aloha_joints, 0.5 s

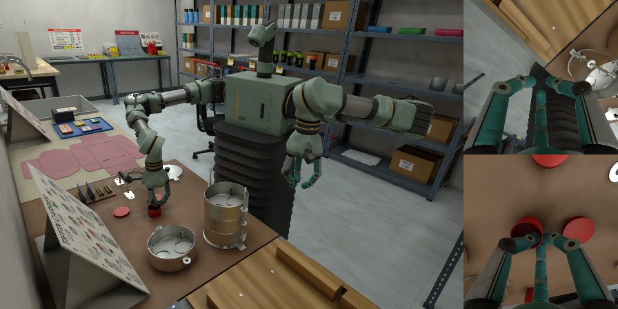R joints 83 31 -98 97 -127 94 17, 502 -141 883, 0 0 -100, -93 -38 0, 3, tips 0 -10 147, 8 5 147, -8 5 147. L joints 113 66 -95 118 -117 124 -20, 393 338 1110, 0 0 -100, 86 -50 0, 20, tips 0 18 147, 15 -9 146, -16 -8 147. Torso joints 399. Base. Camera 1037 555 1499, -74 -51 -43, -58 81 4
[1.980, 1.153, -1.652, 2.067, -2.046, 2.171, -0.354, 0.14, 0.000, 0.018, 0.147, 0.015, -0.009, 0.146, -0.016, -0.008, 0.147, 1.446, 0.544, -1.717, 1.700, -2.209, 1.649, 0.297, 0.02, 0.000, -0.010, 0.147, 0.008, 0.005, 0.147, -0.008, 0.005, 0.147, 0.399, 0.000, 0.000, 0.000]

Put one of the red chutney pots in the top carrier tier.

[1.980, 1.154, -1.652, 2.068, -2.046, 2.171, -0.354, 0.14, 0.000, 0.019, 0.147, 0.015, -0.009, 0.146, -0.016, -0.009, 0.147, 1.546, 0.533, -1.732, 1.728, -2.137, 1.684, 0.079, 0.00, 0.000, 0.000, 0.142, -0.003, -0.003, 0.140, 0.001, -0.001, 0.141, 0.399, 0.000, 0.000, 0.000]
